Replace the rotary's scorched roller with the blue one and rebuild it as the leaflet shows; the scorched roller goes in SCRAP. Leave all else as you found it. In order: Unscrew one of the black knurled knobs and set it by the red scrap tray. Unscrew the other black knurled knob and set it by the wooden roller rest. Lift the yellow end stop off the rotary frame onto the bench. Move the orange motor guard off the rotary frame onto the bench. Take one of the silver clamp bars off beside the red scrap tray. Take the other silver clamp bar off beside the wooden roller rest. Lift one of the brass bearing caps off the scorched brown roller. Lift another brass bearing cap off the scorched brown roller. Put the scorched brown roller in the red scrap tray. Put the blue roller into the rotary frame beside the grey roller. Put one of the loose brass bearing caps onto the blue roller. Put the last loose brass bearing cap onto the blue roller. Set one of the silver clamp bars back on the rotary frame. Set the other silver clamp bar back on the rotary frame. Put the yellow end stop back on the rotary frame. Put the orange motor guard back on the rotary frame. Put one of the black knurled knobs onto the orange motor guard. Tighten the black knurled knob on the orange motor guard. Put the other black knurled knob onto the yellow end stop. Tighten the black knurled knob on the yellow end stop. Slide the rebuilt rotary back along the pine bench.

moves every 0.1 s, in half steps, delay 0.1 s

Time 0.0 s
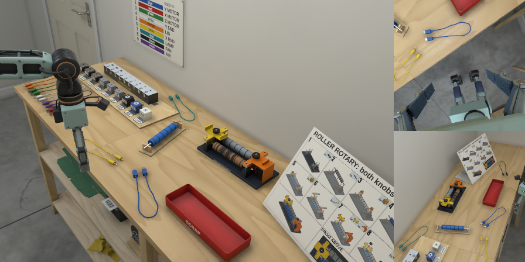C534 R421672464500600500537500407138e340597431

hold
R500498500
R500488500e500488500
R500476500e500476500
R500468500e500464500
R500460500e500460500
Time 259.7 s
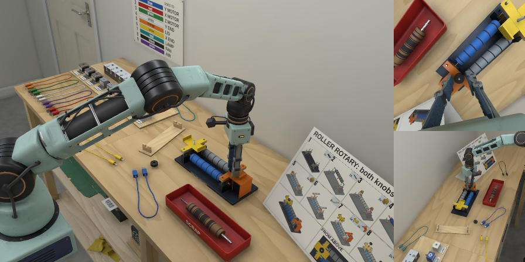C534 R534701491500600500481500598037e481598429

hold
R500502500502502501463
hold
R500500500500500500500
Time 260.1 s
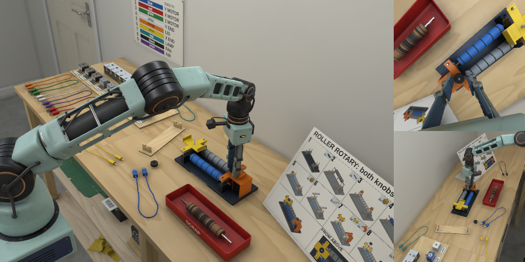C534 R534701491500600501472500596037e481598428

hold
hold
hold
hold
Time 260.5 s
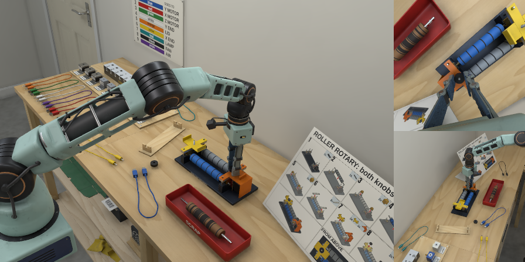C534 R534701491500600501472499596026e481598428

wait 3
R499498502
hold
hold
R499498502500544500500
R499498502500588500500
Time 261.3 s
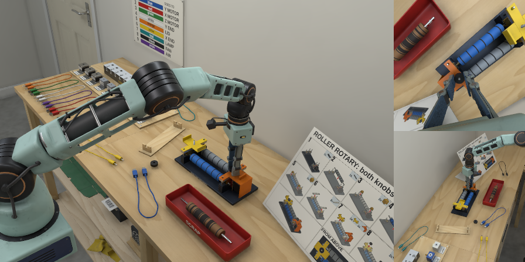C534 R534701491500600501472499596026e481598428

R499498502500604500500
R499498502500604500500
R499498502500604500500
R499498502500604500500
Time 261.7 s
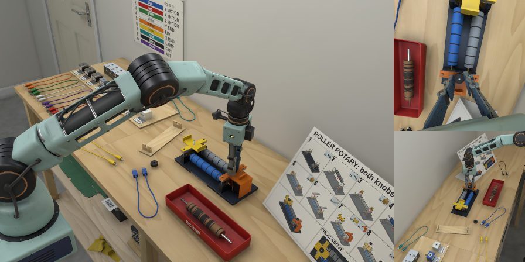C534 R534701491500600501542499591026e479596432

R499498502500606500500
R499498502500606500500
R498496503500604500500
R498496503500604500500
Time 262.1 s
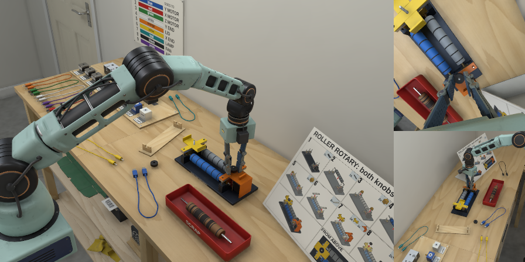C534 R534701491500600501594500533026e475594437

R498496503500606500500
R499496502500606500500
R499496502500604500500
R498496503500604500500
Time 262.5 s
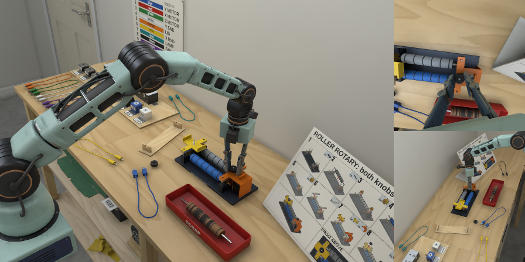C534 R534701491500600500585500448026e472592442

R498496503500606500500
R498496503501606498500
R499496502501606498500e489498516
R499496502500606500500
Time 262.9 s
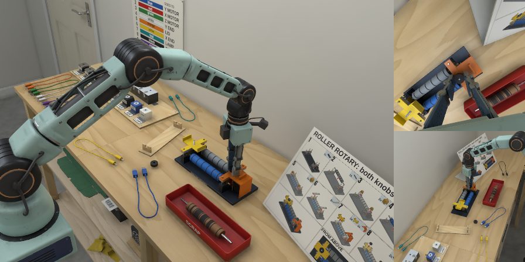C534 R534701491500600500523500403026e469592447

R501496503502606501500
R501496503500606500500
R501496503501606498500
R501496503501606498500
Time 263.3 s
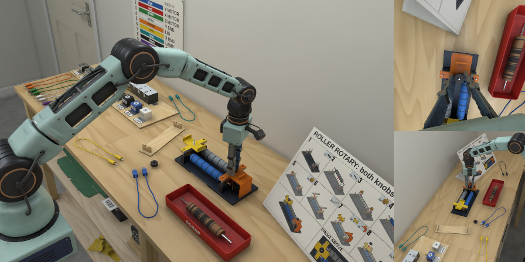C534 R534701491499600501456500410026e466592451

R501496503500608500500
R501496503500606500500
R499496502500606500500
R499496502500608500500
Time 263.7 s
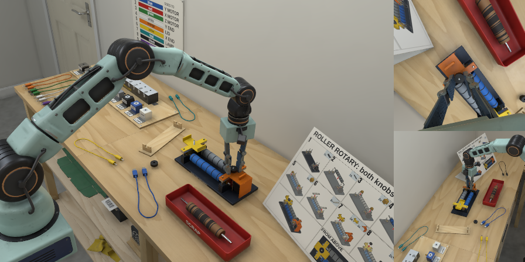C534 R534702491499600501403500477026e463593456

R499496502500608500500
R500496500498604499500
R498496499498588499500
R497496498500562500500
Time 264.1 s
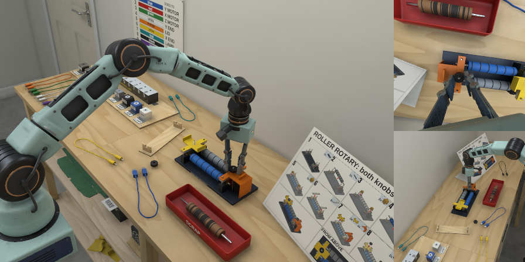C534 R534702492500600501414500550026e460595461

R496496499500534500500
R496496499
hold
hold
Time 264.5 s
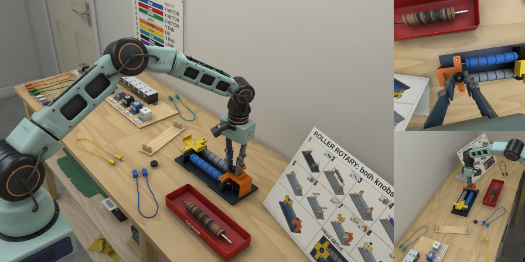C534 R534701492501600500425500567026e459596463

R496496499502502501514
hold
hold
hold
R501502498
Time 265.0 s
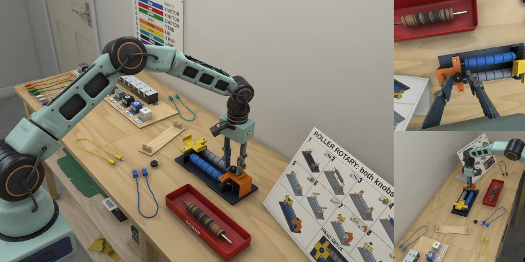C534 R534701492501600501426500567040e459595463

hold
hold
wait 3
R501500498
hold
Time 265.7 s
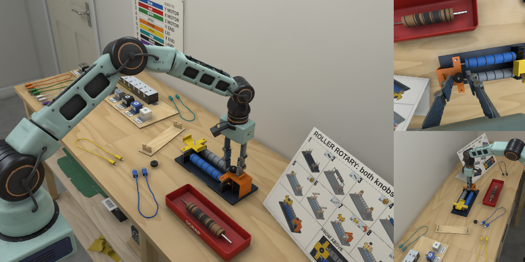C534 R534701492500600501426499568040e459595462

hold
hold
R500478500
R496458502500494500503
R473454511500464500500
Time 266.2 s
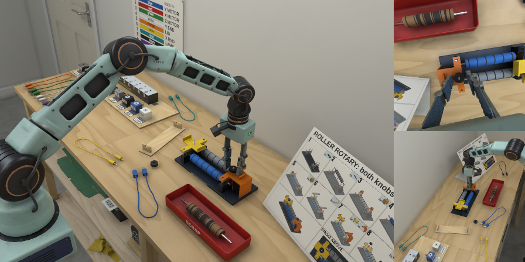C534 R534699491500600501426499568040e459595462

R449468518497430501500
R433486527497412501500
R425500531499404502503
R421510530499404502500
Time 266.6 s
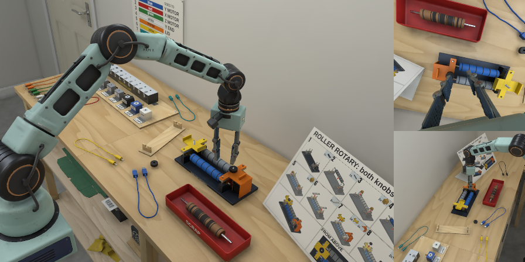C534 R527692494500600501407500537042e452586461

R421512530500406500500
R421514530500406500500
R421512530499404502500
R422512531499404502500
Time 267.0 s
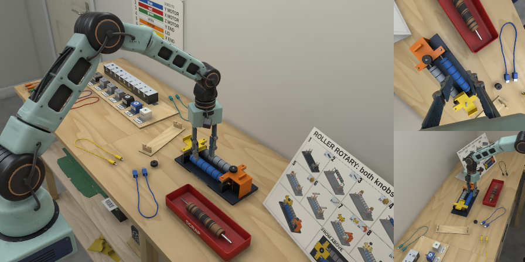C534 R507695502501600501409501458043e445578459

R421514533499404502500
R421514530500404500500
R421512530500404500500
R423512530499406502500
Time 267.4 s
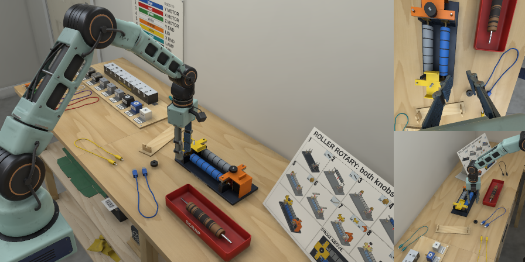C534 R490698508501600500461501408043e441574457

R422516531499406502500
R425518531499406502500
R430522527500410500500
R447532520502430501500
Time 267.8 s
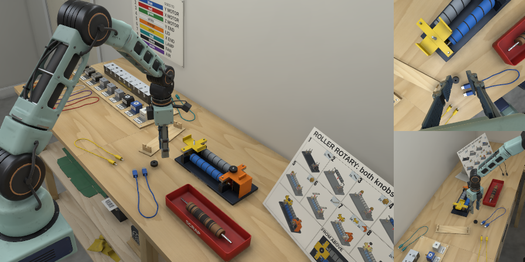C534 R473701515501600500532500405043e439573458

R468538512501452503500
R488532504499476502500
R499520502500492500500e514512505
R500510500
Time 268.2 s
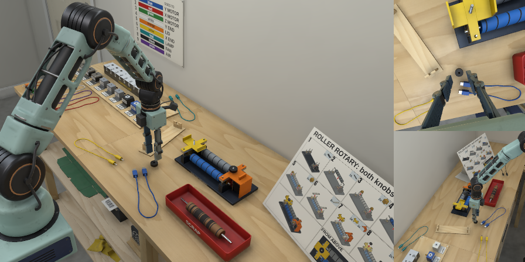C534 R465708518500600500566500425043e440576460

hold
R500500500
hold
hold
hold
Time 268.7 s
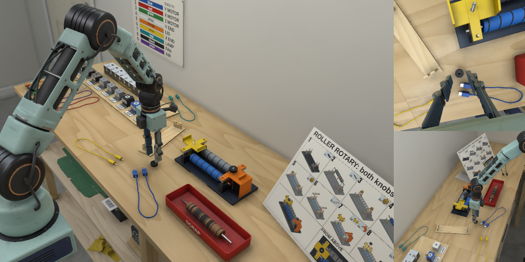C534 R465709518500600500566500425043e441577460

R500514500
R500528500
R501536503
R501534503
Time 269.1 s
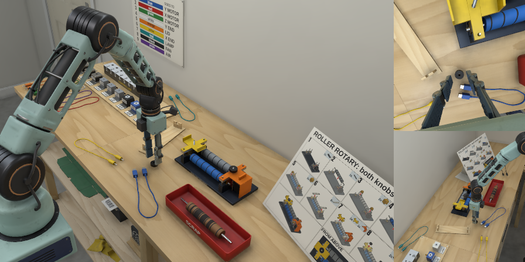C534 R465712518500600500566500425043e442578462

R500526500
R501516498
R500508500
R500502500
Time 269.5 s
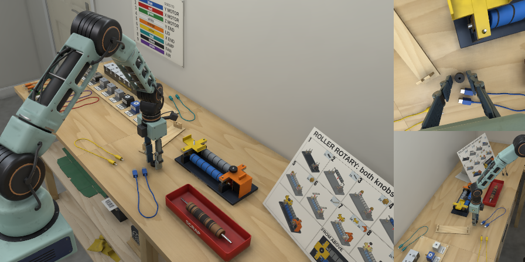C534 R465718518500600500566500425043e443582464

hold
hold
R500500500500500500460
R500500500500500500460
R500500500500500500460
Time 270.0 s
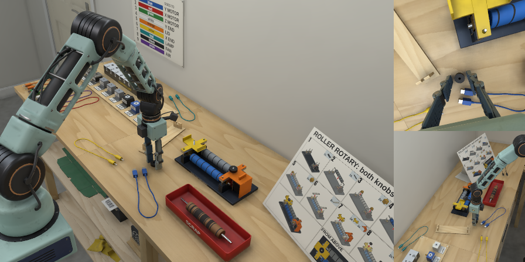C534 R465718518500600500566500425039e443582464

R500500500500500500466
hold
hold
hold
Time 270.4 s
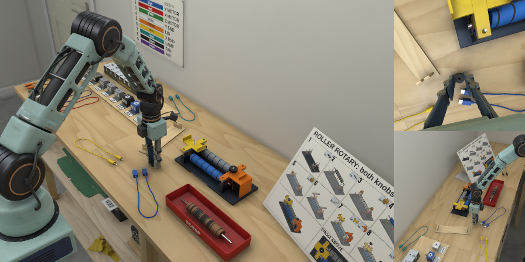C534 R465718518500600500566500425026e443582464

hold
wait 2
R500482500500492500500
R502464501500478500500
R510458502500450500500
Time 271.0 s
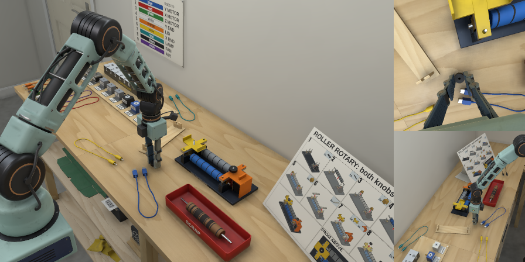C534 R465717518500600500568500426026e443581463

R521460505499424502500
R530462509499412502500
R535466510499410502500
R536470511500410500500
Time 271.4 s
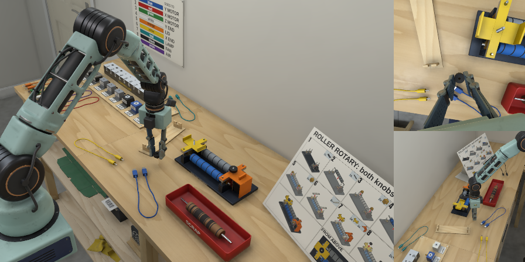C534 R469708519500600500595500468026e448579457

R540470513500410500500
R541472511500408500500
R541474511500408500500
R542474512501408498500
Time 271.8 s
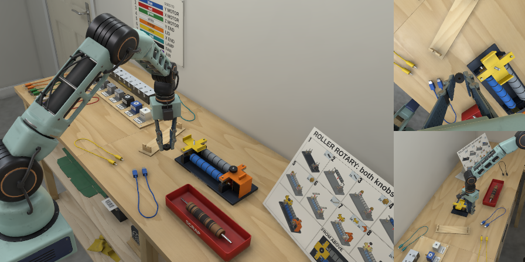C534 R477701522499600500593501536026e456581453

R542474512500408500500
R541476511500408500500
R542476512500408500500
R542476512501408498500
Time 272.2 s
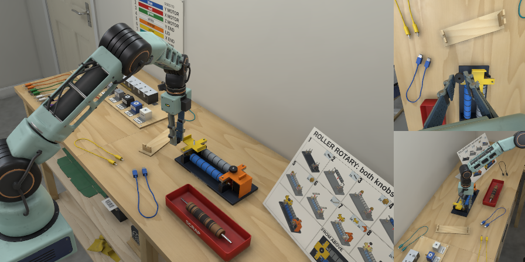C534 R486695524500600500548500588026e463586449

R542478512500410500500
R544484514500410500500
R542490512500414500500
R533504508501428498500
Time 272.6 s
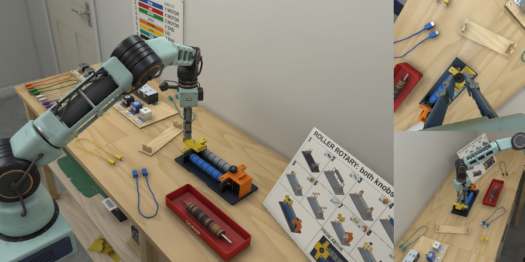C534 R496690527500600500481500598026e469593448

R520516506501446498500e517530500
R508520503500470500500
R503516499
hold
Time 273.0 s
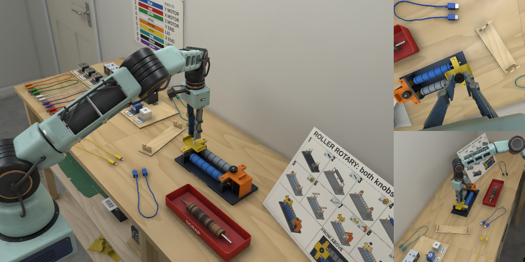C534 R501692529500600500444500583026e472599449

R500502500
hold
hold
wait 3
R497508501
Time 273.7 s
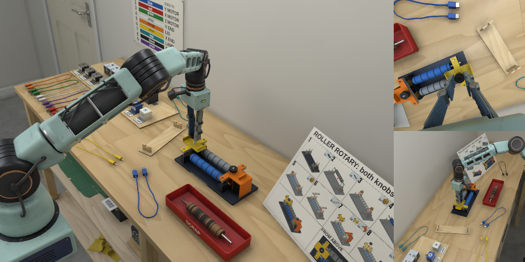C534 R501693529500600500443499582026e472600449

R497514501
R500516500
R500512500
R500508500
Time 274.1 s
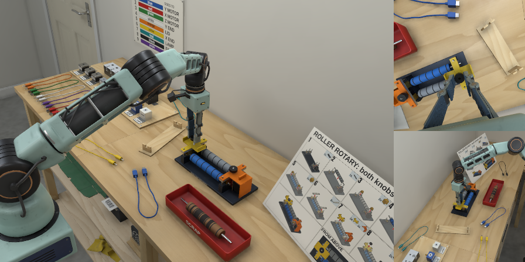C534 R501696529500600500443500582026e473601449

hold
hold
hold
R500508500
R500514500
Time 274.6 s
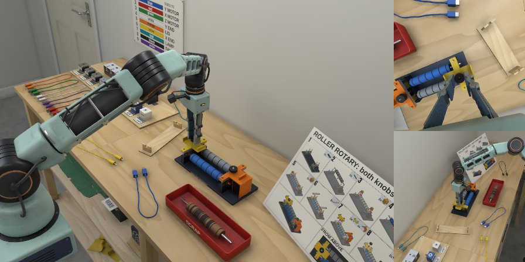C534 R501697529500600500443499582026e473601449

R500516500
R500512500
hold
hold
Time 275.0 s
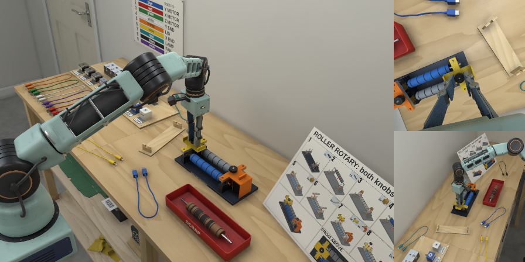C534 R501699529500600500443500582026e473602450

R499506502500544500500
R499506502500588500500
R499506502500604500500
R499506502500604500500
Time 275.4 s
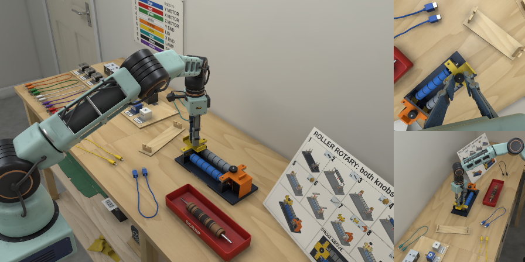C534 R501699529500600500472500596026e472601451

R499506502500606500500
R499506502500608500500
R499506502500608500500
R499506502500606500500e488492511
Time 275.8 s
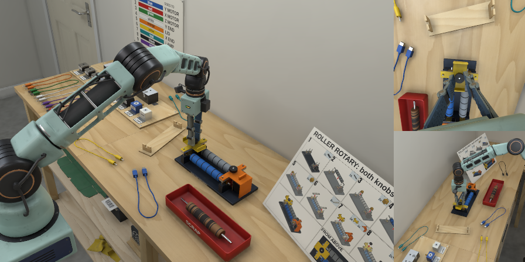C534 R501699529499600500557500582026e468598454

R499506502500606500500
R499506502501606498500
R499506502501604498500
R499506502500606500500
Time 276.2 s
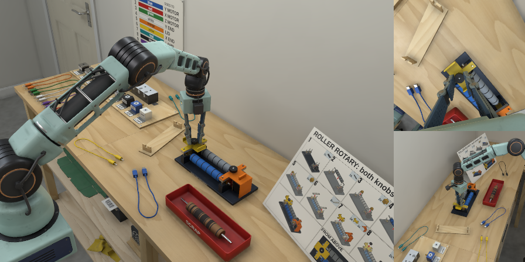C534 R501699529500600501598500518026e465595456

R499504502500608500500
R499504502500608500500
R499504502500606500500
R499504502500604500500
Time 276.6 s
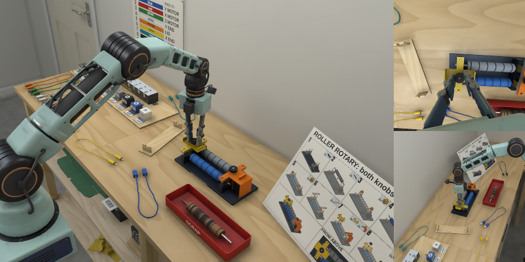C534 R501699529500600501581501442026e460593460

R499504502500606500500
R499504502500608500500
R499504502500606500500
R499504502500606500500e485502514
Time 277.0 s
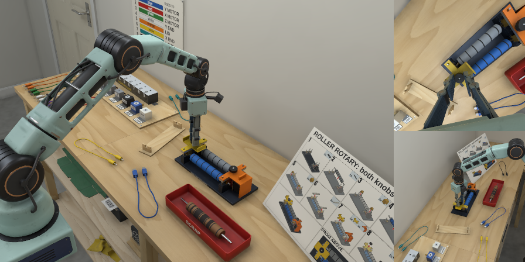C534 R501700529500600501516501401026e455592463

R499504502500606500500
R499504502500606500500
R499504502500606500500
R499504502500606500500
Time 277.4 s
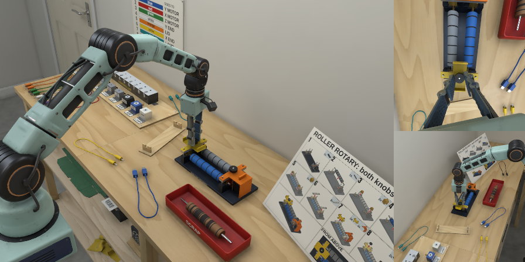C534 R501700529500600501449500414026e451592466

R499504502500606500500
R499504502500606500500
R499504502500608500500
R499502502500604500500
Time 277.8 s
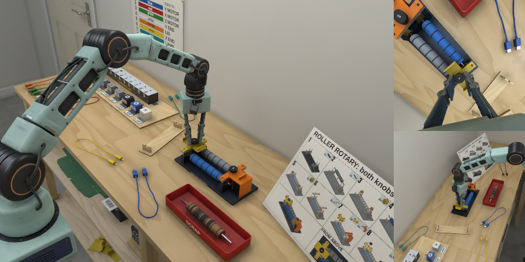C534 R501700528500600500403500475026e447593470

R499502502502584501500
R499502502500560500511
R499502502500530500500
R499502502500510500500
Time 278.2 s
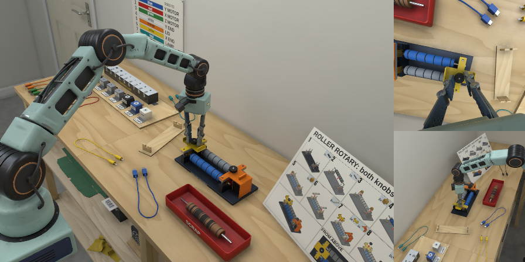C534 R501700528500600500407500537028e443594473

hold
hold
hold
R500500500500456500500
R500500500500412500500
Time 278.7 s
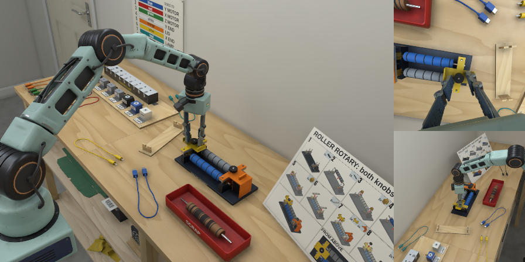C534 R501700529500600500409500541037e443594474

R503500499500396500500
R503500499500396500500
R500500500500396500500
R500500500499396502500
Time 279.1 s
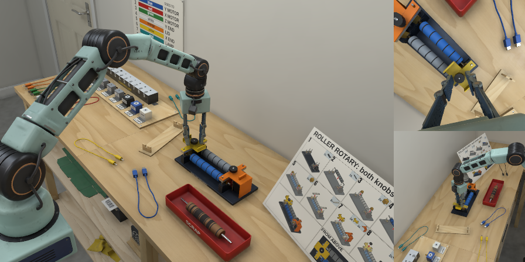C534 R501700529500600500404500471037e447593470

R500500500499396502500
R500502500500396500500
R500500500500396500500
R500500500500396500500e531502480
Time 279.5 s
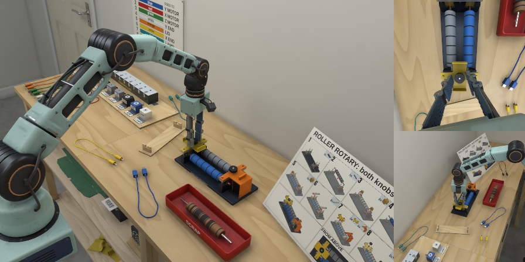C534 R501700529500600500445500417037e451592467

R500502500499396502500
R500502500499396502500
R499500502500396500500
R499500502502394501500
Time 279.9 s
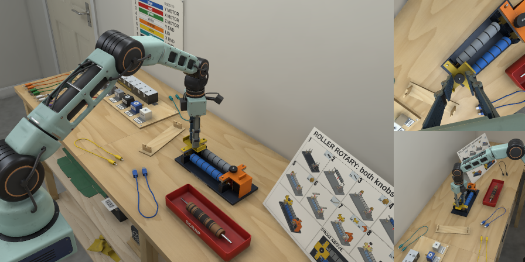C534 R501700529500600500530500405037e456593463

R500500500500394500500
R500500500500396500500
R499500502500396500500
R501500498500394500500
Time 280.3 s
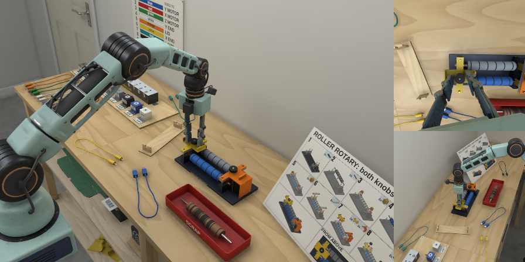C534 R501700529500600501589500455037e460594460

R500502500499396502500
R498502499499396502500
R500500500500396500500
R500500500500398500500
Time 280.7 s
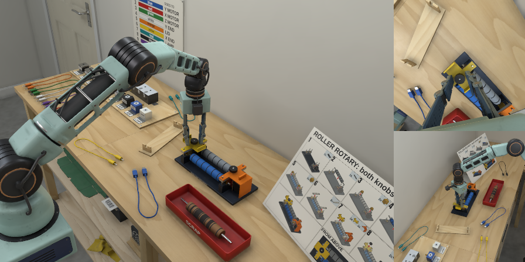C534 R501700529499600500595500532037e465596457

R498500499500398500500
R500502500500396500500
R500500500500394500500
R500500500500394500500e521516483
